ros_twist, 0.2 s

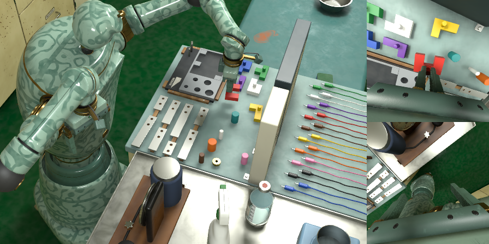R 296 -299 266, -1 0 -100, -37 -93 0, 110. L 559 207 88, 1 0 -100, 14 -99 0, 11. Base. Camera 830 -1051 1359, -22 62 -75, 93 35 2

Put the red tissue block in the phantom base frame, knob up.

right_twist: {linear: {x: 0.000, y: 0.000, z: 0.000}, angular: {x: 0.00, y: 0.00, z: 0.00}}
right_gripper: {position: 0.110}
left_twist: {linear: {x: -0.081, y: 0.125, z: -0.001}, angular: {x: 0.00, y: 0.00, z: 1.20}}
left_gripper: {position: 0.000}
cmd_vel: {linear: {x: 0.000, y: 0.000}, angular: {z: 0.00}}
